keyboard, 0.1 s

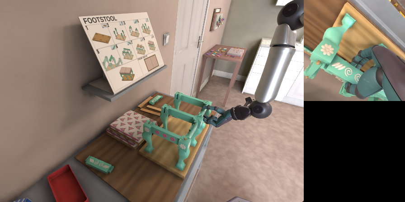R 272 465 611, -84 0 55, 0 100 1, 33, tips 15 21 124, 24 70 125, 6 70 125, -10 43 56, -22 42 51. Base. Camera 659, 1 55 84, 100 -1 0

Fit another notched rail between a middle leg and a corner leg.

> f1 x15
